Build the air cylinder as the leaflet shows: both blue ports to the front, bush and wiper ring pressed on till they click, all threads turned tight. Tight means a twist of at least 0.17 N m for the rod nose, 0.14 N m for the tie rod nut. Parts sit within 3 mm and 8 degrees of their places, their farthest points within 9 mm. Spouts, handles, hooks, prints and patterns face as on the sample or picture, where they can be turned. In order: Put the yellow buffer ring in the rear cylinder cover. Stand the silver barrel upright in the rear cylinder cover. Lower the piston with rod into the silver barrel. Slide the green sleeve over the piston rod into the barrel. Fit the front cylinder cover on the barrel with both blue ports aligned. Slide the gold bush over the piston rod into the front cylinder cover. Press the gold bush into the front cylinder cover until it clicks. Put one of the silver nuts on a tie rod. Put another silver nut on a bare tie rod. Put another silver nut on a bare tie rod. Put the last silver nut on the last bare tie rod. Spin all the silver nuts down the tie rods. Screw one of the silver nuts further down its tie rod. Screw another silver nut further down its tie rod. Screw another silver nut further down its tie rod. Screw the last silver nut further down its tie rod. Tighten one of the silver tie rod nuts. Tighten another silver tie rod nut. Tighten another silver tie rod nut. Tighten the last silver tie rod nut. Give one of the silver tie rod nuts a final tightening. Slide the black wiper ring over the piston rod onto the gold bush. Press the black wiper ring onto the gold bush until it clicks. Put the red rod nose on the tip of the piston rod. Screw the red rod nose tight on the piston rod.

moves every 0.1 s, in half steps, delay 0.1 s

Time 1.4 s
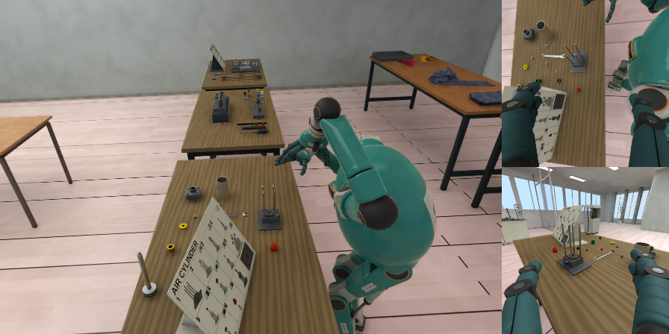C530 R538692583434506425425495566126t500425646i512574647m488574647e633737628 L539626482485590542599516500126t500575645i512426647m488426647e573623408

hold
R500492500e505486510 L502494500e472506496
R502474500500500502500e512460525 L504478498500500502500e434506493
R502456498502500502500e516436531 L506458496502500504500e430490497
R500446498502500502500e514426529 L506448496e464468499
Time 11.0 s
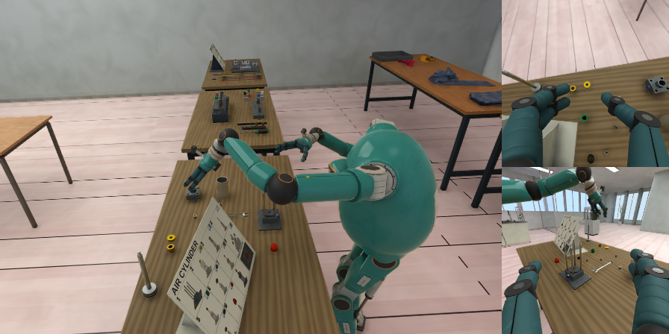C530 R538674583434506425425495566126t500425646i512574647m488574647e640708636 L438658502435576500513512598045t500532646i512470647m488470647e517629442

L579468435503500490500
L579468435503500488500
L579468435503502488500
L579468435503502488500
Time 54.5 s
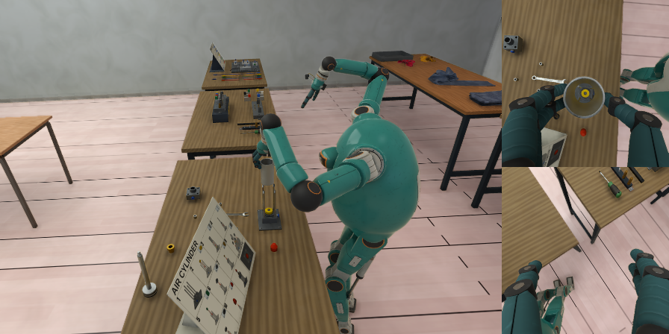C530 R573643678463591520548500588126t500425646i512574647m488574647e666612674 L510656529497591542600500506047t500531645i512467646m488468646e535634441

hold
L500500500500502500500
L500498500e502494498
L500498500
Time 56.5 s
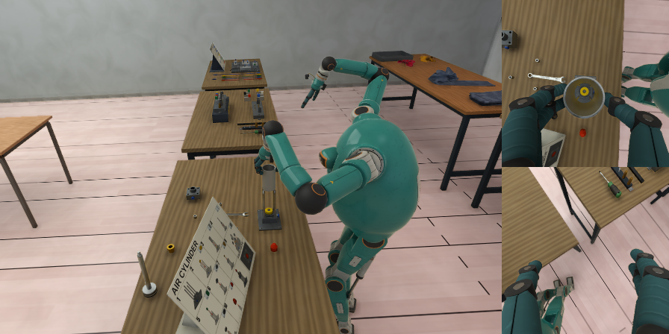C530 R573643678463590520548500588126t500425646i512574647m488574647e666612674 L511662528497591541600501506047t500531645i512467646m488468646e537635439

L500512498
L500498500
hold
L500496500
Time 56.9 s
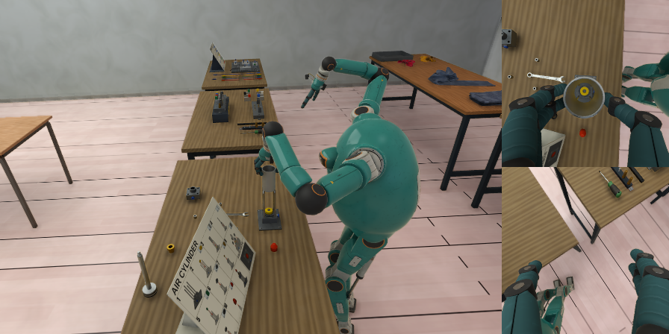C530 R573643678463591520548500588126t500425646i512574647m488574647e666612674 L511663528497591540600501506047t500531645i512467646m488468646e537635438

hold
hold
hold
L500504500
L500512500
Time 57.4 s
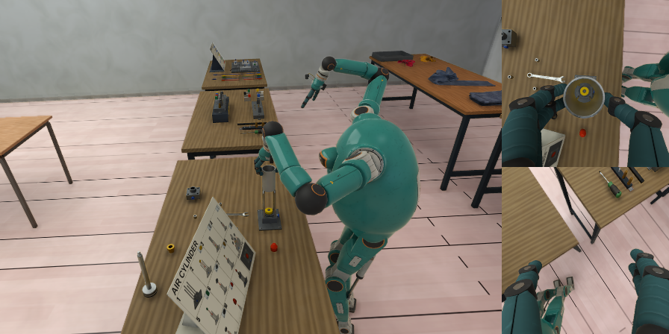C530 R573643678463590520548500588126t500425646i512574647m488574647e666612674 L511663528497591540600501506047t500531645i512467646m488468646e537635438

L500518498
L500524500
L500526500
L500526500
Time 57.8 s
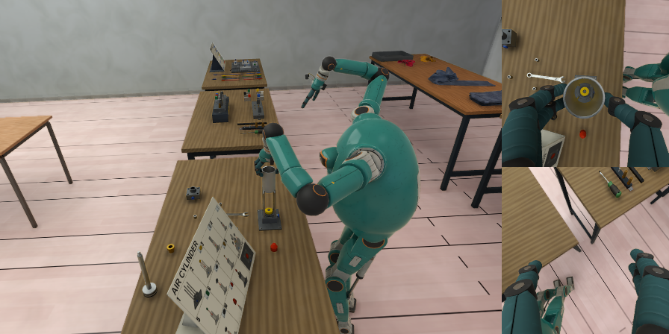C530 R573643678463591520548500588126t500425646i512574647m488574647e666612674 L511665528496591541600501506047t500531645i512467646m488468646e538635438

L500520498
hold
hold
hold
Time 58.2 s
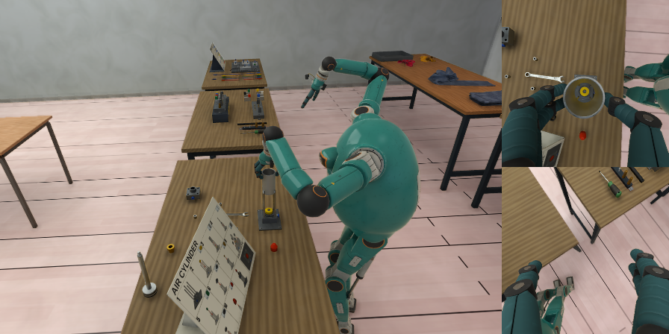C530 R573643678463591520548500588126t500425646i512574647m488574647e666612674 L511667528497591541600501506047t500531645i512467646m488468646e538636437

L502524500
L502544500
L502566500498502498500
L500580500t500466487i500530491m500529491
L502588500
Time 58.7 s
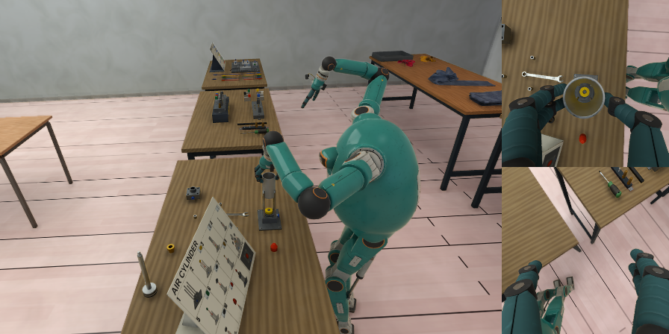C530 R573643678463591520548500588126t500425646i512574647m488574647e666612674 L511676528497591541600501505047t500531645i512467646m488468646e539640436

L502590500498500500500
L502580500
L504570501
L502556500
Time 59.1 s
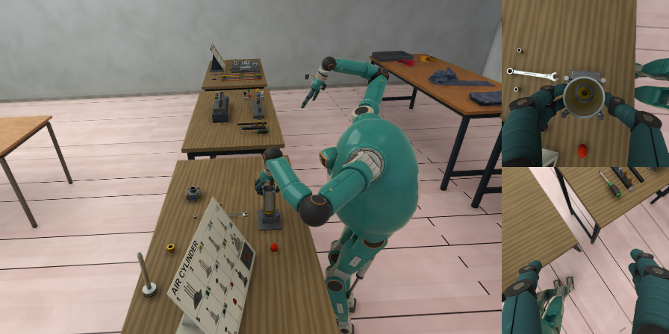C530 R573643678463591520548500588126t500425646i512574647m488574647e666612674 L511690528496591540600502505047t500531645i512467646m488468646e539644435

L502542500
L502526500
hold
hold
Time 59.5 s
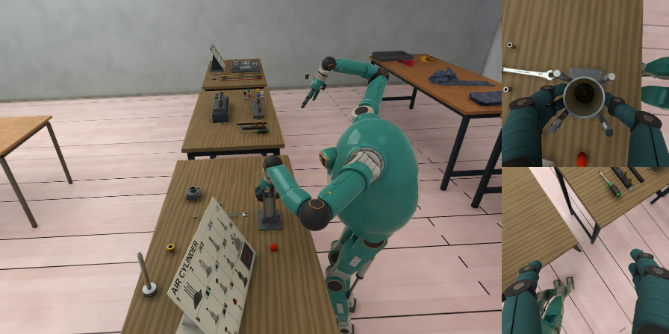C530 R573643678463591520548500588126t500425646i512574647m488574647e666612674 L511697528496591540600502505047t500531645i512467646m488468646e540647435

L502504500t500474492i500523494m500522494
L502500500t500491498i500508499m500508499
L502500500t500501500i500499500m500499500
Lt500502500i500498500m500498500
L502500500t500503500i500497500m500497500
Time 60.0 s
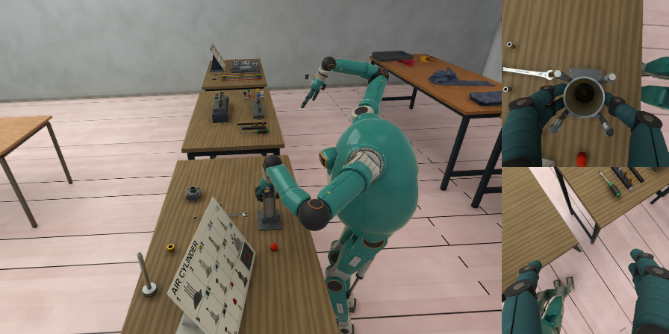C530 R573643678463591520548500588126t500425646i512574647m488574647e666612674 L511697528497592540600501505050t500533645i512466647m488466647e539647435

L502498500t500504500i500497500m500497500
L500484500t500511500i500490500m500490500
L500466500m500490500
L500440500i500495500m500494500e497468504
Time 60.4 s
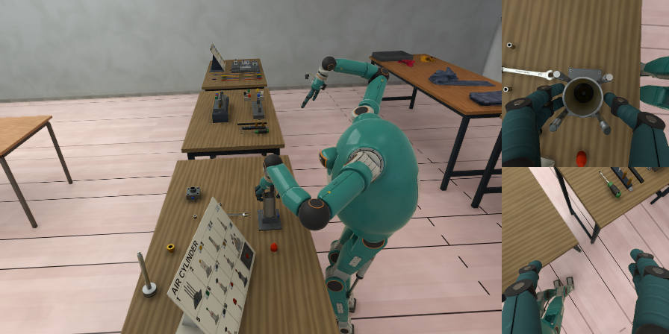C530 R573643678463590520548500588126t500425646i512574647m488574647e666612674 L511695528497592540600501505060t500538645i512461647m488461647e539646435

L498418500
L498414500498498500500m500501500
L498420500496496499500
L491440505494494499500
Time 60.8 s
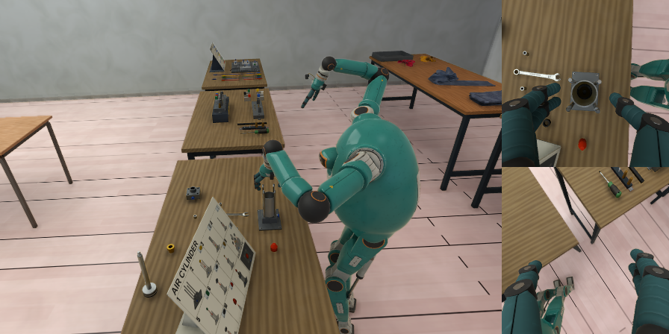C530 R573643678463590520548500588126t500425646i512574647m488574647e666612674 L511679528496592539600501506072t500545645i512456647m488455647e539640436

L476460511492492499500
L455480522488486496500
L435490529486482498500
L435498529486484498500
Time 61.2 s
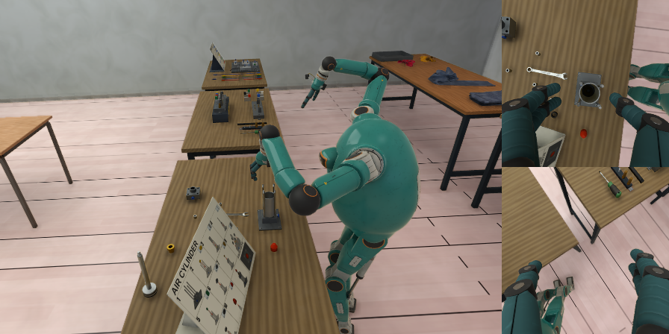C530 R573643678463590520548500588126t500425646i512574647m488574647e666612674 L506669530495594534599500513072t500545645i512456647m488456647e531639444

L450502523490488499500
L474502513
L492500503498496502500
hold
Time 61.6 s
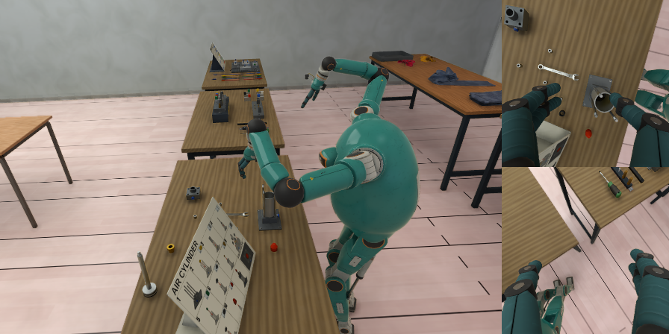C530 R573643678463591520548500588126t500425646i512574647m488574647e666612674 L495669535494596526598500521072t500545645i512456647m488456647e523640455

L500502500500500500500
hold
hold
B500502499
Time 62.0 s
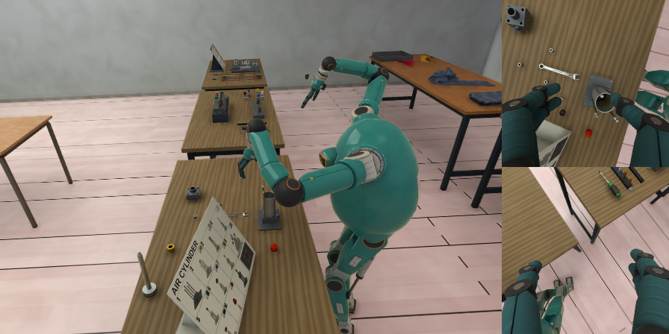C530 R573643678463590520548500588126t500425646i512574647m488574647e666612674 L495669535494596526597500522072t500545645i512456647m488456647e522640455

B501507498
B502512496
B503516494
B503520492
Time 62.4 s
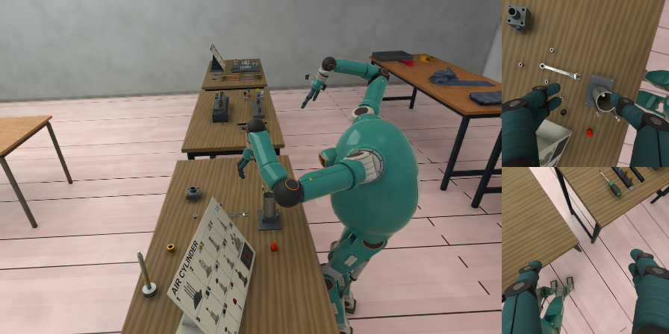C530 R572643675463590521549500587126t500425646i512574647m488574647e665612670 L493669533494596526598501521072t500545645i512456647m488456647e519640452

B504524491
B504527490
B505531489
B505533488
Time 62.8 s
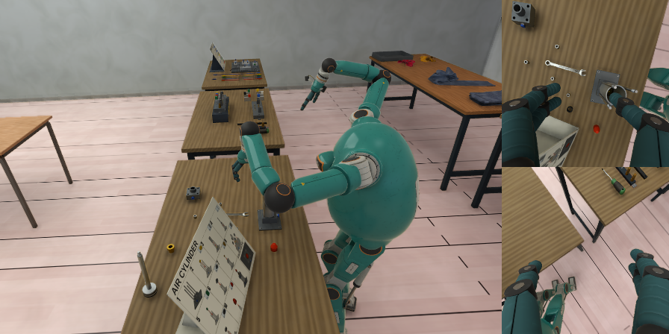C530 R571643668463590521551500586126t500425646i512574647m488574647e664612661 L488669528495596526598501519072t500545645i512456647m488456647e513640447

B505534488
B506535487
B506537487
B506537487
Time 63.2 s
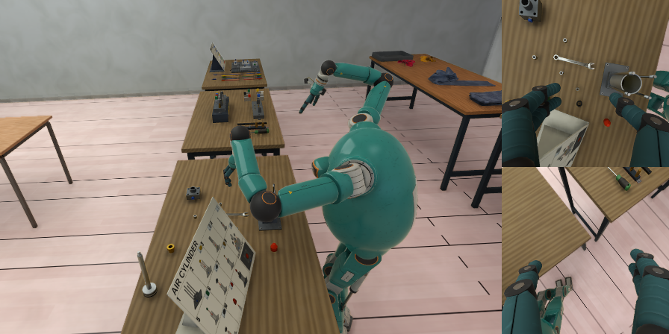C530 R568643656464590523554500584126t500425646i512574647m488574647e661612646 L480669519496596526599500515072t500545645i512456647m488456647e502640437

B506537487
B506536487
B505534487
B505531488
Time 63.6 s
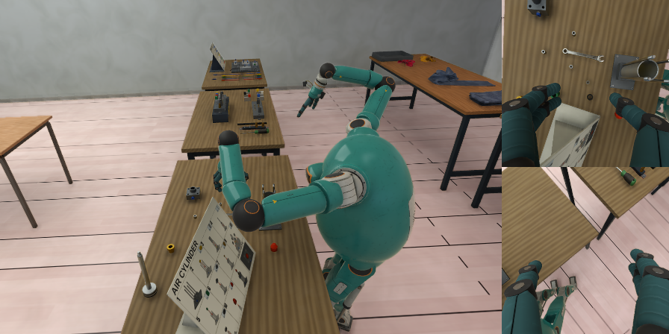C530 R564643643465590524558500582126t500425646i512574647m488574647e657612630 L471669510497596526599500511072t500545645i512456647m488456647e490640427

B505528489
B504525491
B503522492
B503519493
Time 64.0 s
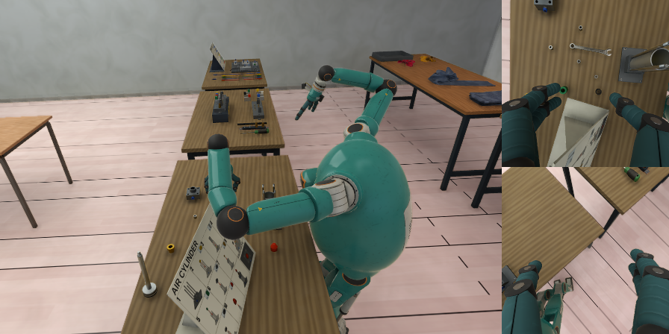C530 R561643634466590526560500580126t500425646i512574647m488574647e653612617 L464669503498596526600500508072t500545645i512456647m488456647e479640420

B502514495
B501509497
hold
hold
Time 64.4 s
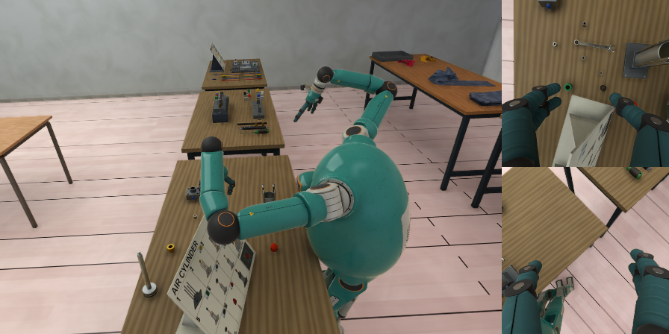C530 R560643628467591526562500579126t500425646i512574647m488574647e651612610 L460669500498596527600500506072t500545645i512456647m488456647e474640417

L502496502t500499501
L498476500498498500500t500490501i500509500m500509500
L494454494498496500500t500488501i500512500m500512500
L486436486496494502500t500488500i500512500m500512500
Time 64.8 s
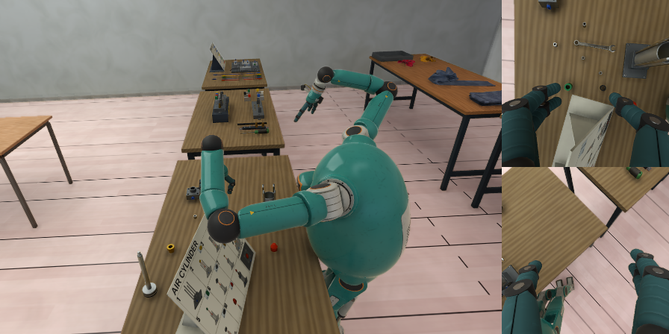C530 R560643629466591526562500579126t500425646i512574647m488574647e651612610 L460667500498597526600500507068t500543646i512457647m488458647e474639417

L475430475496492504500t500488500i500512500m500512500
L463438459498492508500t500494500i500510500m500506500
L449456443500490514500t500494500i500505500m500506500
L438480433498488520500t500498499m500502499
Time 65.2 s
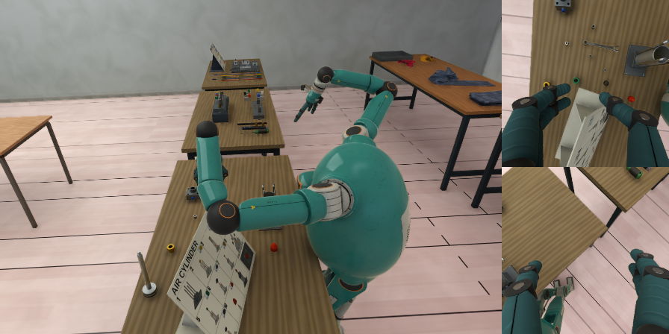C530 R560643629466591526562500579126t500425646i512574647m488574647e651612610 L453652493492597524599505513039t500528646i512473647m488472647e476632415

L432498426497486522500t500492498i500504499m500506499
L428512424496486520500t500499500i500502500m500503500
L426520422494488518500t500495499i500504499m500504499
L428524424492490510500t500502500i500501500m500500501
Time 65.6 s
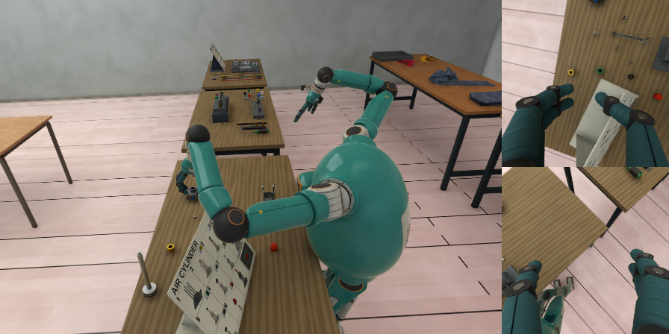C530 R560643629466591526562500579126t500425646i512574647m488574647e651612610 L440651478477595521596519522030t500523645i512476646m488476646e481631407

L428526424490488500500t500502500m500499500
L426526426490488490500t500503501i500499501
L426524428488488482500i500499500
L428526432487488476500
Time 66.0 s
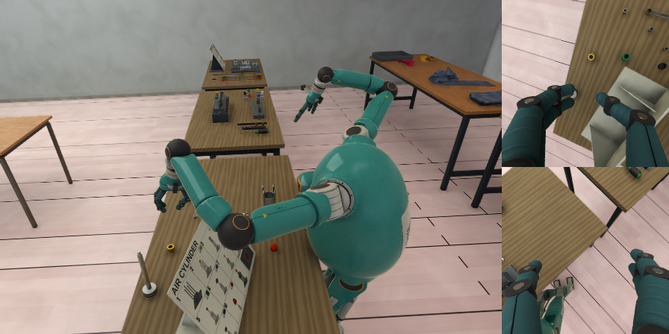C530 R560643629466590526562500579126t500425646i512574647m488574647e651612610 L423657461475596513594521528031t500525645i512476646m488476646e483632403

L435528437487488472500e467492559
L441528443489488474500e469486565
L447528447492492482500e473490563
L453532453494496486500e477490563
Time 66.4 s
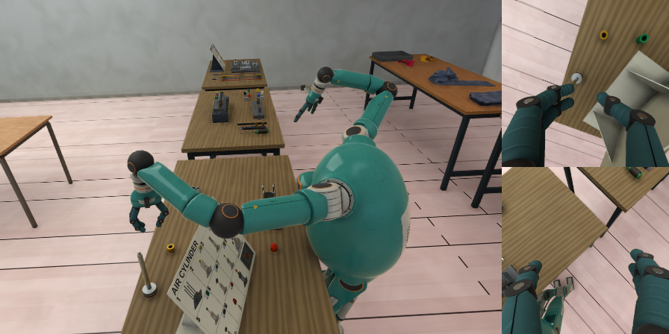C530 R560643629466591526562500579126t500425646i512574647m488574647e651612610 L409663446493600503593505536033t500525646i512476646m488476646e476631415

L463536463496498492500e483496548
L475540477496498498500
L488522488
L496510496
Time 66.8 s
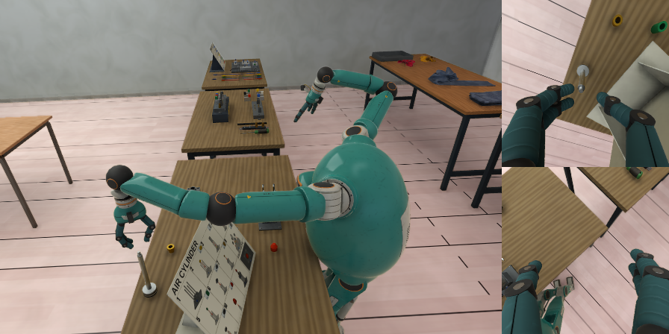C530 R560643629466591526562500579126t500425646i512574647m488574647e651612610 L401671438500600500593500538033t500525646i512476646m488476646e472631425

hold
hold
hold
hold
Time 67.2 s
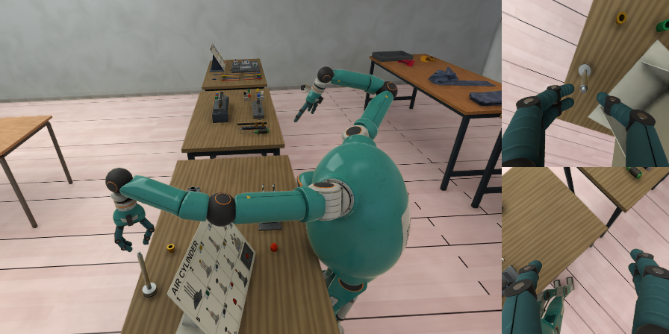C530 R560643629466590526562500579126t500425646i512574647m488574647e651612610 L401672437500600500593500538033t500525646i512476646m488476646e472632425

L502518496t500498499i500501500m500501500
L502538494502498500500t500491498i500506499m500506499
L502552496t500497499i500502500m500502500
L500556498t500490497i500507498m500507498
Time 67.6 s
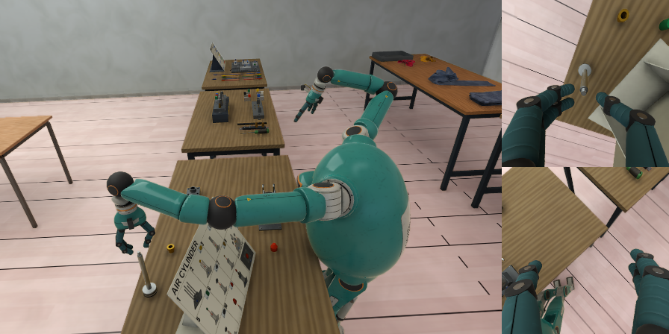C530 R560643629466591526562500579126t500425646i512574647m488574647e651612610 L401678437500600500592500539026t500521645i512478646m488478646e473635422

L500546498t500503501i500499501m500499501
L502532500
L500516502
L500504500
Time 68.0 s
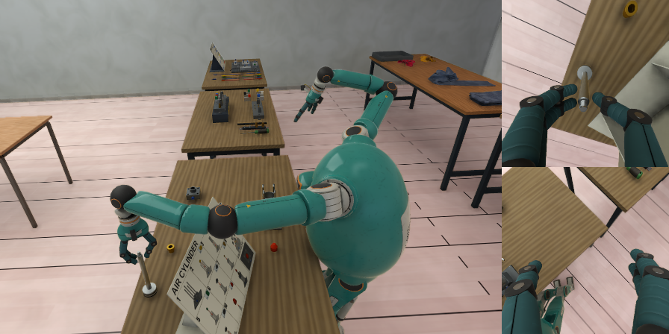C530 R560643629466591526562500579126t500425646i512574647m488574647e651612610 L401686436500600500592500539024t500520645i512479646m488479646e473639420

L500500500
hold
Lt500496500i500505500m500505500
hold
L500502500t500496500i500506500m500506500
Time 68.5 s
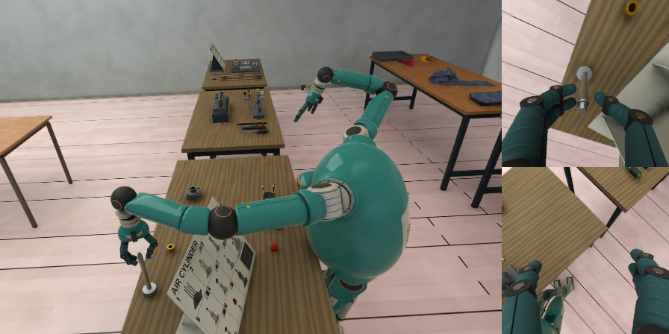C530 R560643629466591526562500579126t500425646i512574647m488574647e651612610 L401687436500600501592500539024t500521645i512480647m488480647e473639420

Lt500496500i500506500m500506500
Lt500496500i500506500m500506500
Lt500496501i500506500m500506500
Lt500496500i500506499m500503499
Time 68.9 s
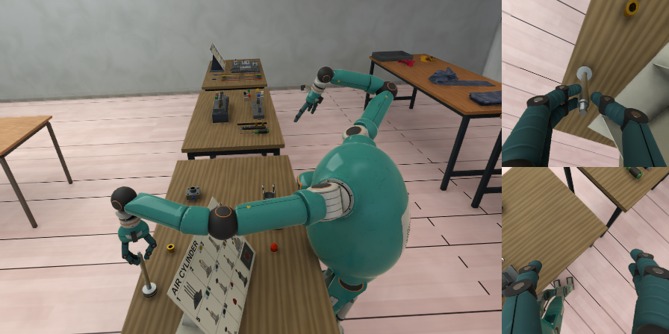C530 R560643629466591526562500579126t500425646i512574647m488574647e651612610 L401687436500600501592500539012t500516645i512487647m488486647e473639420

Lt500495500i500506500m500500499
Lt500499500i500505500
Lt500494497i500504498m500507498
Lt500482491i500513493m500518493
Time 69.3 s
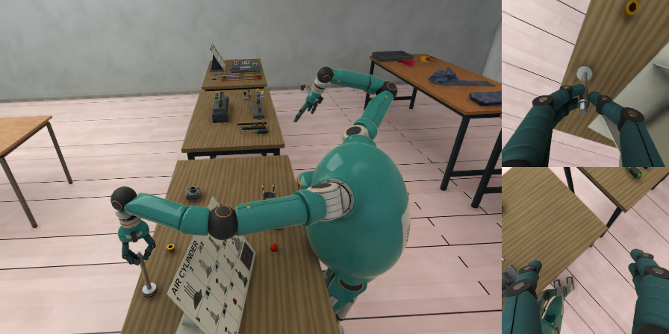C530 R560643629466591526562500579126t500425646i512574647m488574647e651612610 L401687436500600501592500539007t500513646i512492647m488487647e473639420

Lt500476487i500516491m500522491
Lm500520491
Li500508496m500523489
Lt500478488i500504499m500525489
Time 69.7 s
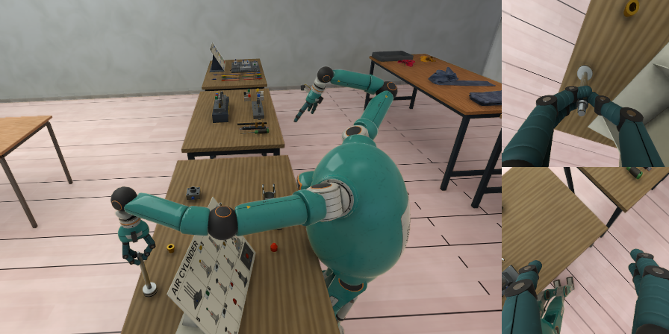C530 R560643629466591526562500579126t500425646i512574647m488574647e651612610 L401687436500600500592500539000t500510644i512501642m488488647e473639420

Li500503499m500525488
L500496500
L502476504
L506454510
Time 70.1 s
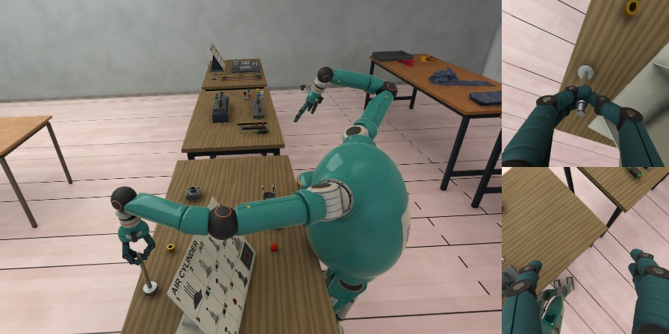C530 R560643629466591526562500579126t500425646i512574647m488574647e651612610 L401687436500600500592500539000t500510644i512501643m488488647e473639420

L515440530t500476485i500506497m500528485
L525436551t500474483i500508496m500531483
L536444575t500472481i500509495m500533481
L542454589i500509496m500534481
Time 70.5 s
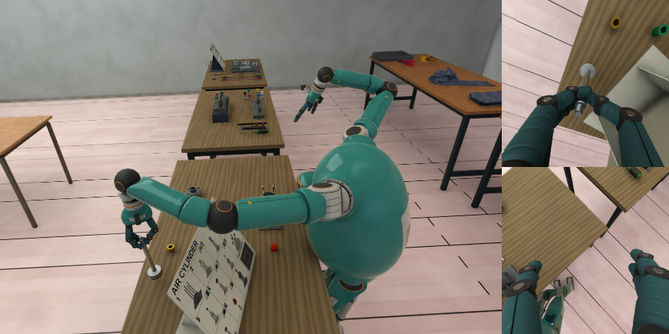C530 R560643629466590526562500579126t500425646i512574647m488574647e651612610 L405674445500600501592500539000t500508644i512502642m488487647e473634421

L544462595t500473483i500514491m500532482
L546462595500500500500
L548462595e499468526
L548460593e501456530
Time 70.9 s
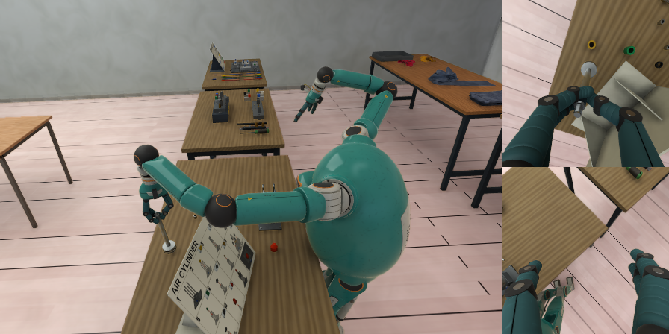C530 R560643629467591526562500579126t500425646i512574647m488574647e651612610 L416665468500600500592500538000t500508643i512504641m488487647e473629425

L550458591e501454534
L554462589e499464538
L556456585e503460538
L558454585t500474484i500512493m500533481e505460540
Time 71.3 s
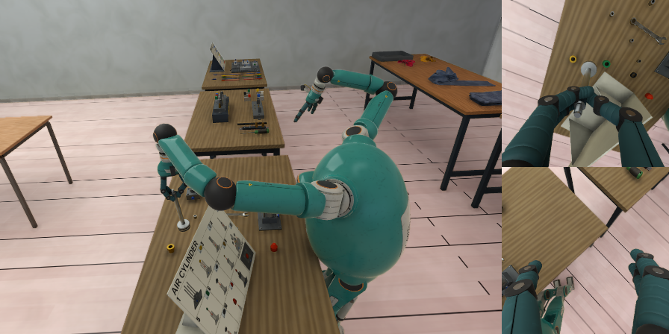C530 R560643629466590526562500579126t500425646i512574647m488574647e651612610 L428656488500600500592500539000t500508643i512504641m488487647e473620433

L562454583e507458542
L564454579e511458542
L568452574e515452544
L574454570500500500500e517458540
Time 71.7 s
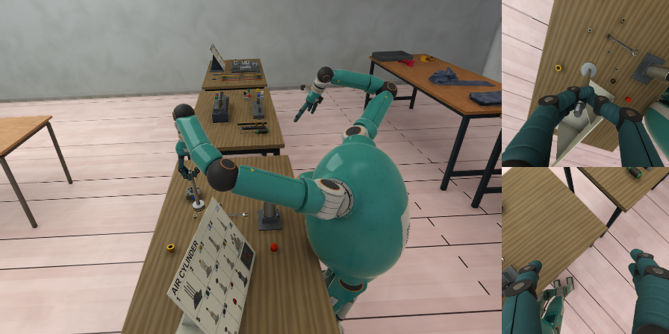C530 R560643629466590526562500579126t500425646i512574647m488574647e651612610 L440647503500600500592500538000t500508644i512504641m488487647e474613440

L579458562e517464532
L587460556e521460526
L595468546500496500500e522460517
L603474536500492502500e522462511
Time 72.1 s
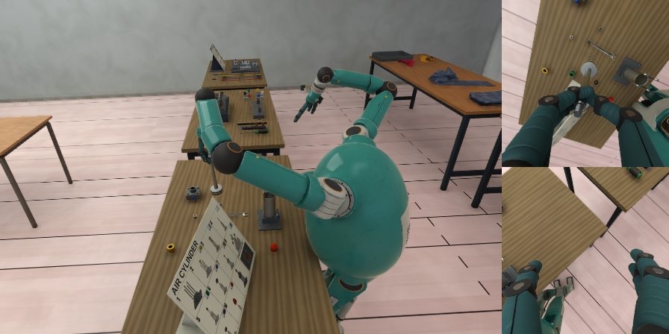C530 R560643629467591526562500579126t500425646i512574647m488574647e651612610 L458639516500600500592500539000t500508644i512504641m488487647e478604448

L605480524500490502500
L608486514500488502500
L608492506500486502500
L610496497500486500500m500534480
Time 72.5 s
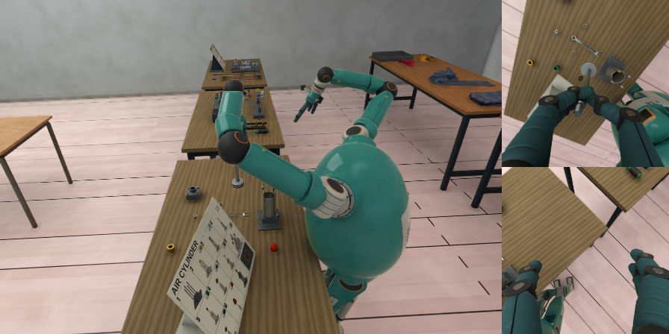C530 R560643629466591526562500579126t500425646i512574647m488574647e651612610 L482635521498600499589502546000t500508644i512504641m488487647e482597450

L610500493500486500500e522470497
L610500491500486502500e526466503
L604500494500486502500e526468509
L596500494500488500500t500475485e526470513
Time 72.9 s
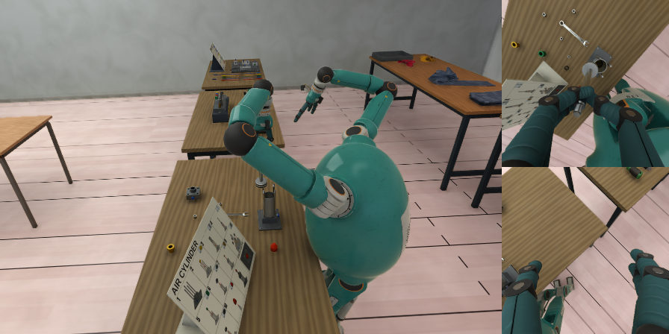C530 R560643629466591526562500579126t500425646i512574647m488574647e651612610 L506636520496600498583504555000t500508644i512504641m488487647e487590450

L574500494500492500500e522474511
L548500497500494500500
L522500499
L506496500
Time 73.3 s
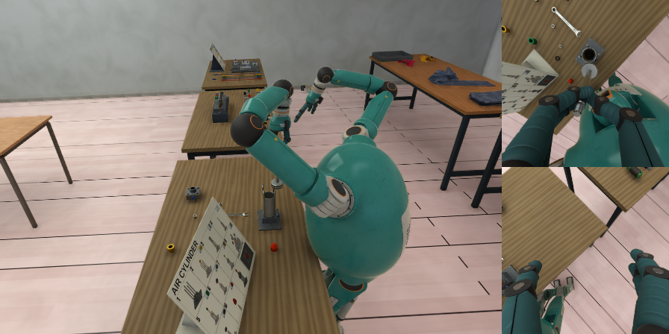C530 R560643629467591526562500579126t500425646i512574647m488574647e651612610 L520636519496600498580505560000t500508644i512504641m488487647e492585453

hold
hold
hold
Lm500534479
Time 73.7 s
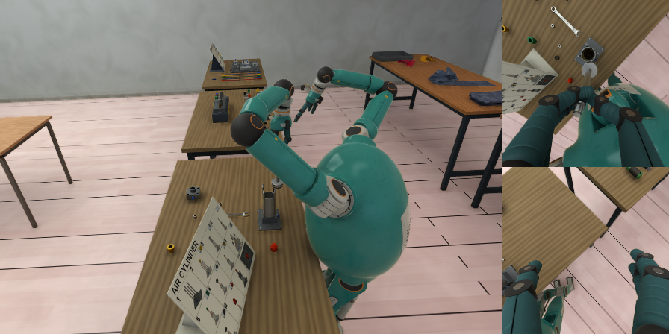C530 R560643629466591526562500579126t500425646i512574647m488574647e651612610 L520636519496600498580505560000t500508644i512504641m488487647e492585453

L496500506498500500500
L488504518494498500500
L479508532490498500500
L469510545488500500500
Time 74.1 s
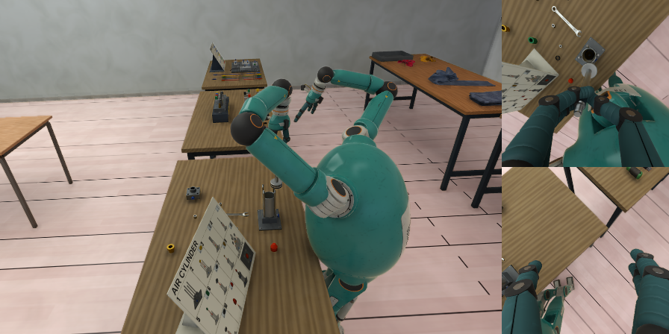C530 R560643629466590526562500579126t500425646i512574647m488574647e651612610 L519637521496600494579506561000t500508644i512504641m488487647e492585455

L467510547488500500500
L473508537490498500500
L485504522494498500500
L494502508498500500500
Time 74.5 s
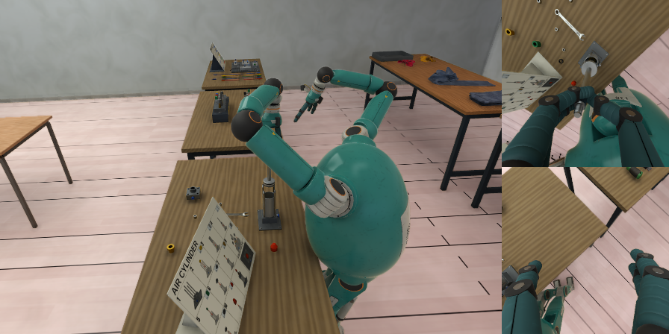C530 R560643629467591526562500579126t500425646i512574647m488574647e651612610 L512639530497599486579511560000t500508644i512504641m488487647e492588467

Lt500475486m500535478
hold
hold
L500514502
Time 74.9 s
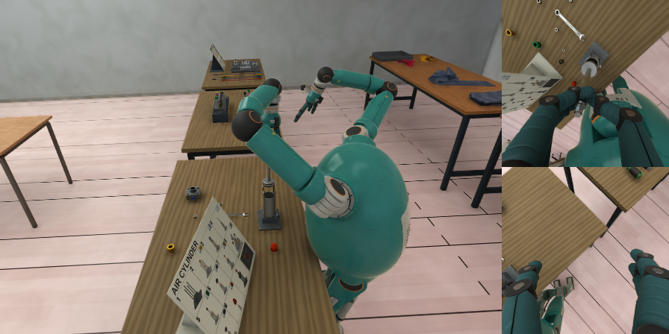C530 R560643629466591526562500579126t500425646i512574647m488574647e651612610 L512639530497599486579511560000t500509644i512505641m488487647e492588468

L500534502e494508502
L500548500e490512502
L500552500500502500500e488514500
L500544500
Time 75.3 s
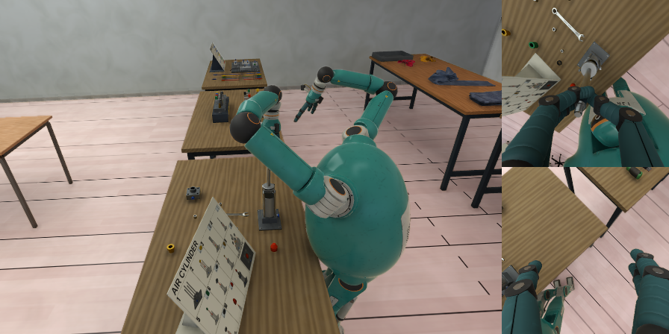C530 R560643629467591526562500579126t500425646i512574647m488574647e651612610 L512647531497599486579511560000t500509644i512505641m488487647e490590469

L502526500
L502520500
L500518500
L500510500
